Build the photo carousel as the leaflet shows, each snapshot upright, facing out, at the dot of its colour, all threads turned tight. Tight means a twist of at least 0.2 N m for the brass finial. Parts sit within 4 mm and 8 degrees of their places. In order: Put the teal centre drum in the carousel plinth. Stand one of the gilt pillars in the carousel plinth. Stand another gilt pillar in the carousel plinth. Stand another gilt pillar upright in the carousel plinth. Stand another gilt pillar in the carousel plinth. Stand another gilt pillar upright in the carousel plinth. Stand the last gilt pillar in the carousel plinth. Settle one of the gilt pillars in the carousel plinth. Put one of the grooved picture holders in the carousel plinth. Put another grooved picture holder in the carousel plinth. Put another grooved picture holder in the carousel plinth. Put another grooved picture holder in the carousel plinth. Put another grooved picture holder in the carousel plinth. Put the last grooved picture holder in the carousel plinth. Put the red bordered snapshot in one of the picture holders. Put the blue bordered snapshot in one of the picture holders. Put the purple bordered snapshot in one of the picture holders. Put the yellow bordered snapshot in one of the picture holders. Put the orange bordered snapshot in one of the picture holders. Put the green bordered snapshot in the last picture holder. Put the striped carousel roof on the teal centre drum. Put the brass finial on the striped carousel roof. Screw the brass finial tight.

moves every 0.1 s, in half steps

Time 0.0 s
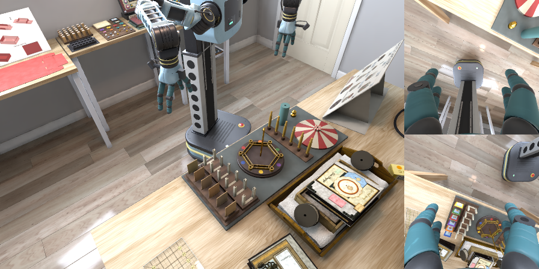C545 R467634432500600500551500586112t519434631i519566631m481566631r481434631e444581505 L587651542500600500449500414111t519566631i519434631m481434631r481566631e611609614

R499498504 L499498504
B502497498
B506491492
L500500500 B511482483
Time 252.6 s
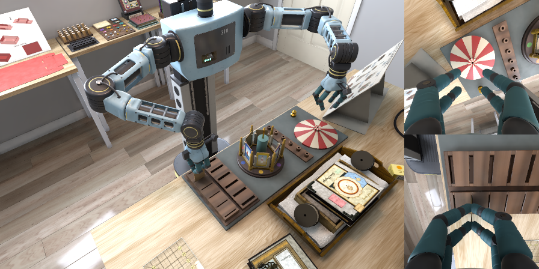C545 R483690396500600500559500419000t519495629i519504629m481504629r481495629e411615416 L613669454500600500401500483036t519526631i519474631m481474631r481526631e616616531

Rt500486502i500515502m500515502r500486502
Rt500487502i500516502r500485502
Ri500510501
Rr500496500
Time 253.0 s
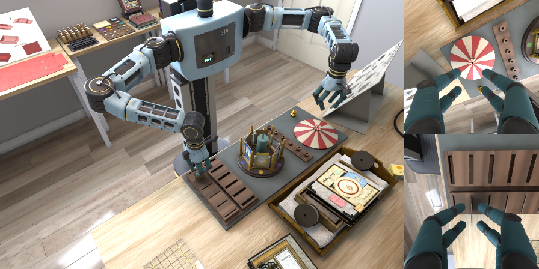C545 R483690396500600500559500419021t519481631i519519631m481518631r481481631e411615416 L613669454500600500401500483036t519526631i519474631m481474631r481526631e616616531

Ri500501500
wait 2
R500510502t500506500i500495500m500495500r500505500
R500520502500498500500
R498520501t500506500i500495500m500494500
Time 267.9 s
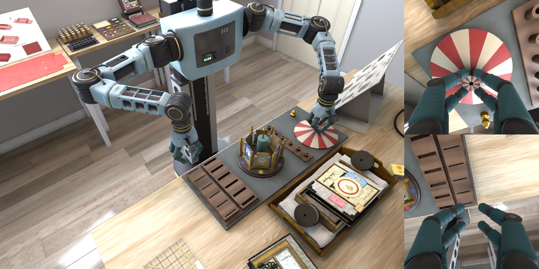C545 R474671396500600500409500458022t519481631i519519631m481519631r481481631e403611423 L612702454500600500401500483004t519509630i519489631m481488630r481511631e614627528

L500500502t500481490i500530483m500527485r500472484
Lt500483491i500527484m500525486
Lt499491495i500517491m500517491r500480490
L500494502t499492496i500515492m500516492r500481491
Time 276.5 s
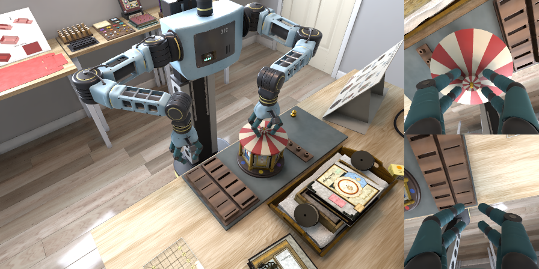C545 R474671396500600500409500458022t519481631i519519631m481519631r481481631e403611423 L545670422500600500401500483036t519526631i519474631m481474631r481527631e590618485

L501458504
L509444515m500495500r500505500
L517448529
L533470550
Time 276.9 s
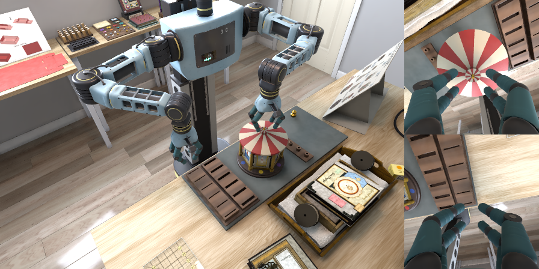C545 R474671396500600500409500458022t519481631i519519631m481519631r481481631e403611423 L546662424500600499401500483047t519532631i519468631m481469631r481531631e592614486

L547498568
L559524585
L568542596e568516583
L571552601
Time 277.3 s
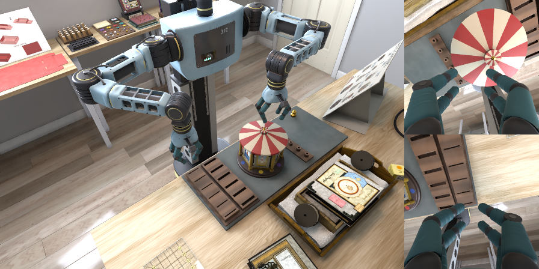C545 R474671396500600500409500458022t519481631i519519631m481519631r481481631e403611423 L555664436500600499401500483048t519532631i519468631m481468631r481532631e602616497

L571556603
L569558602
L569560602
L571562603
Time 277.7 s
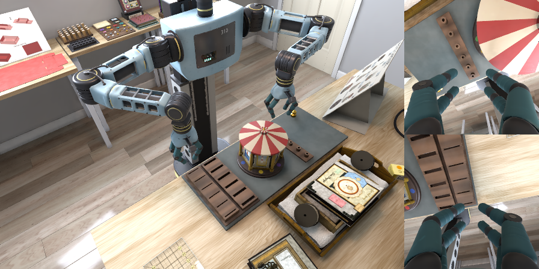C545 R474671396500600500409500458022t519481631i519519631m481519631r481481631e402611423 L567674453500600499401500483048t519532631i519468631m481468631r481532631e612619516

L571560603
L571560603
L569560602
L569560600
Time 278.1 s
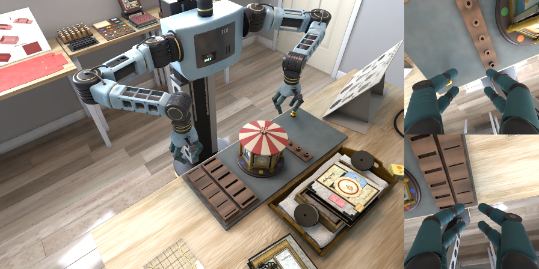C545 R474671396500600500409500458022t519481631i519519631m481519631r481481631e403611423 L579684470500600499401500483048t519532631i519468631m481468631r481532631e616621537

L567558600
L567556595
L560552590
L548546570
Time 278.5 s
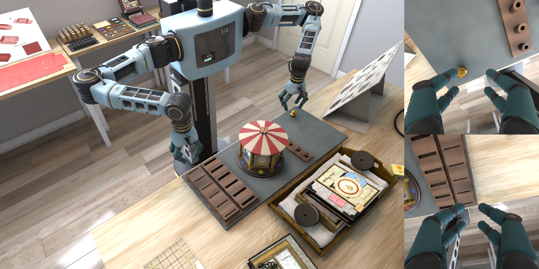C545 R474671396500600500409500458022t519481631i519519631m481519631r481481631e403611423 L591694486500600499401500483048t519532631i519468631m481468631r481532631e613620557

L533538550
L518524527
hold
hold
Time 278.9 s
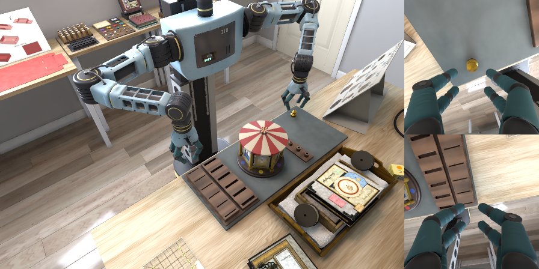C545 R474671396500600500409500458022t519481631i519519631m481519631r481481631e403611423 L595699492500600500401500483048t519532631i519468631m481468631r481532631e612619563

hold
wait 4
L498500500
hold
L498500500
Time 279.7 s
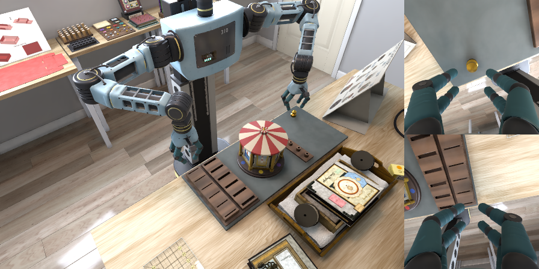C545 R474671396500600500409500458022t519481631i519519631m481519631r481481631e403611423 L595699492500600500401500483048t519532631i519468631m481468631r481532631e612619563

L498500500
hold
hold
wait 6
L500516502t500495500i500505500m500505500r500495500
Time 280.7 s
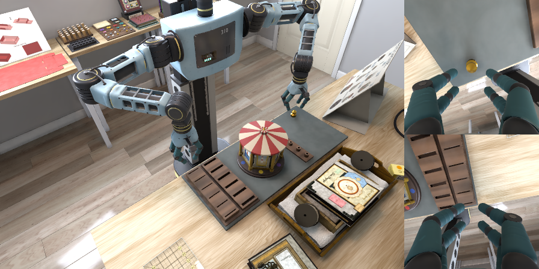C545 R474671396500600500409500458022t519481631i519519631m481519631r481481631e403611423 L595699492500600500401500483048t519532631i519468631m481468631r481532631e612619562

L500534502
L500546502t500495500m500505500
L498546501t500495500i500505500m500505500r500495500
L500530502t500495500i500505500m500505500r500495500
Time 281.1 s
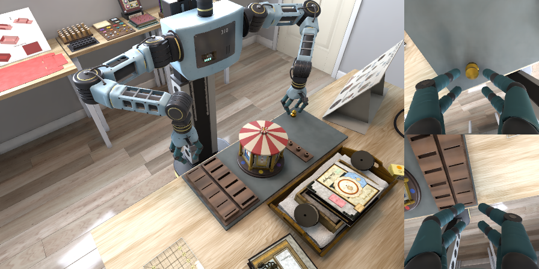C545 R474671396500600500409500458022t519481631i519519631m481519631r481481631e403611423 L595707492500600500401500483036t519526631i519474631m481474631r481526631e612621560

Lt500495500i500505500m500505500r500495500
Lt500495500i500505500m500505500r500495500
Lt500495500i500505500m500505500r500495500
Lt500495500i500505500m500505500r500495500
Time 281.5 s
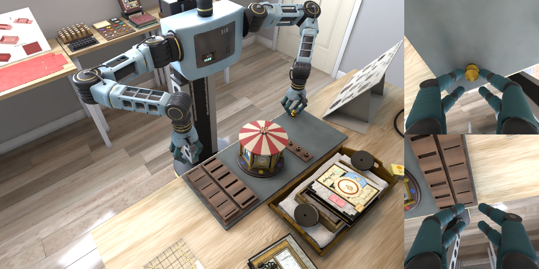C545 R474671396500600500409500458022t519481631i519519631m481519631r481481631e403611423 L595708492500600500401500483025t519520631i519479631m481479631r481521631e612622560

Lt500495500i500505500m500505500r500495500
Lt500495500i500505500m500505500r500495500
L500500502t500501500i500505500m500505500r500495500
Lt500501500i500499500m500505500r500495500
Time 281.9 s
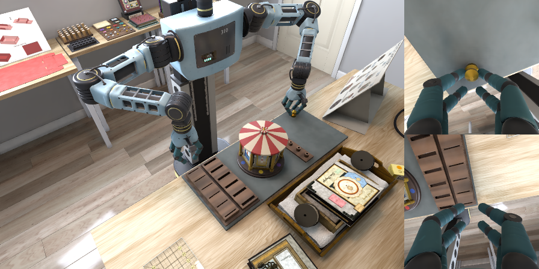C545 R474671396500600500409500458022t519481631i519519631m481519631r481481631e403611423 L595708492500600500401500483018t519518631i519483631m481485631r481515631e612622560

Li500499500m500505500r500495500
Lm500505500r500495500
Lm500505500r500495500
Lm500505500r500495500
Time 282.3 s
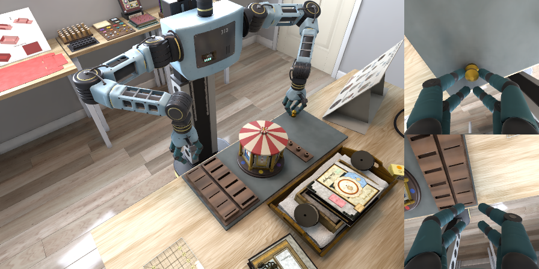C545 R474671396500600500409500458022t519481631i519519631m481519631r481481631e403611423 L595708492500600500401500483020t519518631i519482631m481491631r481509631e612622560

Lm500505500r500495500
Lm500504500r500495500
Lt500496499i500506498m500504498r500497498
Lt500493498i500509497m500507496r500493496
Li500509497
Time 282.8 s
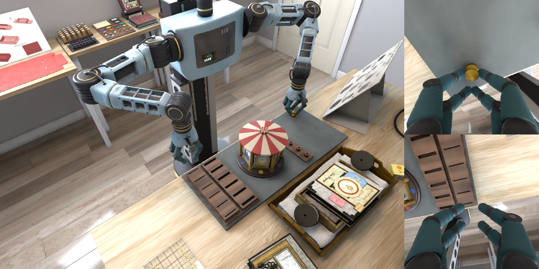C545 R474671396500600500409500458022t519481631i519519631m481519631r481481631e403611423 L595708492500600500401500483015t519516631i519484630m481494631r481506630e612622560

Lt500494498i500508498m500507497r500493497
Lm500507497
L500496502t500494498i500509497m500508496r500492496
L500490502m500509496
L500484502
L498480501
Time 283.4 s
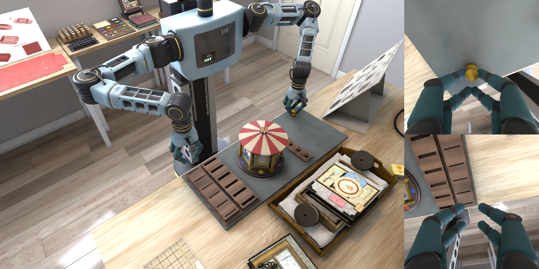C545 R474671396500600500409500458022t519481631i519519631m481519631r481481631e403611423 L595707492500600500401500483014t519515631i519485631m481494630r481506630e612621560

hold
L498492500
hold
hold
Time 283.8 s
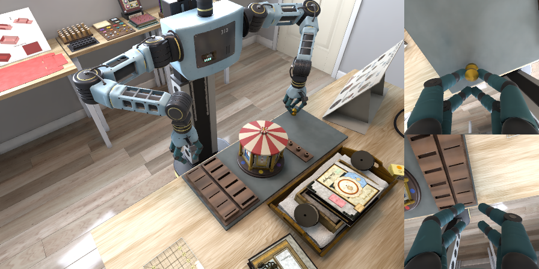C545 R474671396500600500409500458022t519481631i519519631m481519631r481481631e403611423 L595705492500600500401500483014t519515631i519485631m481494630r481506630e612621561

hold
hold
L494486492500488500500t500491496i500515494m500514493r500486493
L485472480500474500500t500487494i500521490m500520488r500481489
L473460458500450500500t500486494r500480489
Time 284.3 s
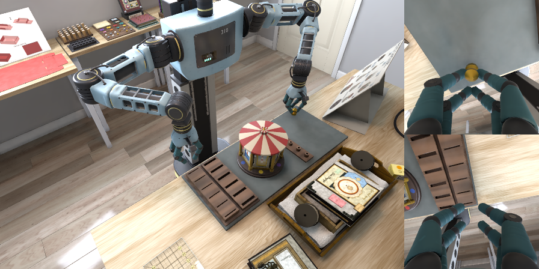C545 R474671396500600500409500458022t519481631i519519631m481519631r481481631e403611423 L594703491500600500403500477013t519514630i519485630m481495630r481506630e612621560

L461452441500430500500t500487495i500521490e515508440
L455448427500416500500e516508420
L452446422500410500500
L450444421500408500500
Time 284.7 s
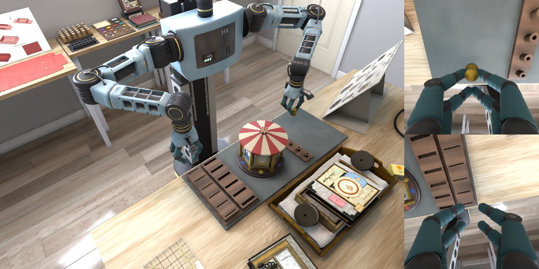C545 R474671396500600500409500458022t519481631i519519631m481519631r481481631e403611423 L587695479500600500422500437012t519514630i519486630m481495630r481505630e615622548

L450444421500406500500
L450444421498406500500
L450444419498406500500
L450444421498406500500
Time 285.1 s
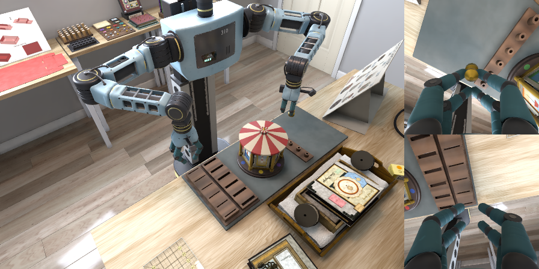C545 R474671396500600500409500458022t519481631i519519631m481519631r481481631e403611423 L579685465500600500467500406012t519514630i519486630m481495630r481505630e615624532

L450444421500404500500e482494400
L450446421500404500500e477492403
L450448421500406500500e471490404
L450450421498406500500e465492409
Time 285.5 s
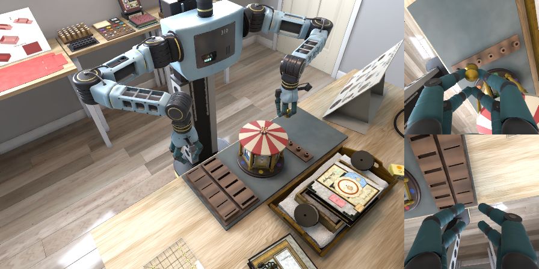C545 R474671396500600500409500458022t519481631i519519631m481519631r481481631e403611423 L570676451500600501522501402012t519514630i519486630m481495630r481505630e612623516

L450452421498406500500e461490412
L450454421498406500500e456486414
L450454421498406500500
L450454421498406500500
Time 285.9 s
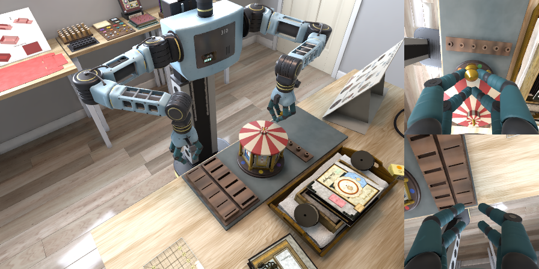C545 R474671396500600500409500458022t519481631i519519631m481519631r481481631e403611423 L562668437500600501570501429012t519514630i519486630m481495630r481505630e604621500

L452456422498406500500
L451458424498406500500
L451460424498406500500
L456466429498412500500
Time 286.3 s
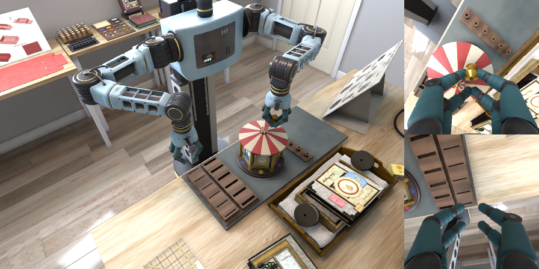C545 R474671396500600500409500458022t519481631i519519631m481519631r481481631e403611423 L553661424500600501597501477012t519514630i519486630m481495630r481505630e593617488

L460474436496422499500
L471492453496442499500
L481506468496460499500
L491512485498478500500
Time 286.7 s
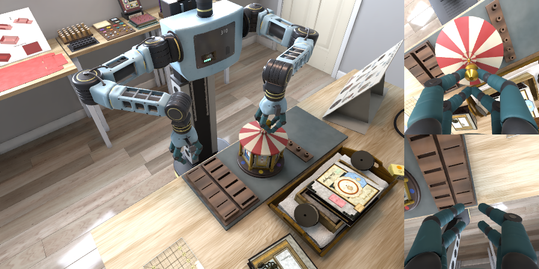C545 R474671396500600500409500458022t519481631i519519631m481519631r481481631e403611423 L547659414500600501599500515012t519514630i519486630m481495630r481505630e584615480

hold
hold
hold
hold
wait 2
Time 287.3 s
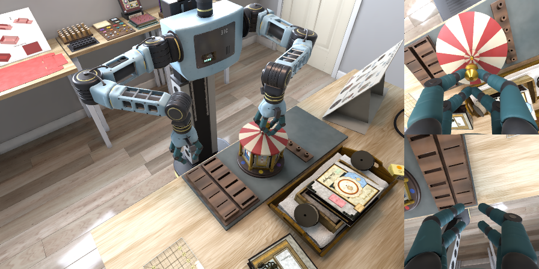C545 R474671396500600500409500458022t519481631i519519631m481519631r481481631e403611423 L547660413500600500598500519012t519514630i519486630m481495630r481505630e583615480

hold
hold
L501498504
hold
hold
L501500504
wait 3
Lt500488496i500522490m500520489
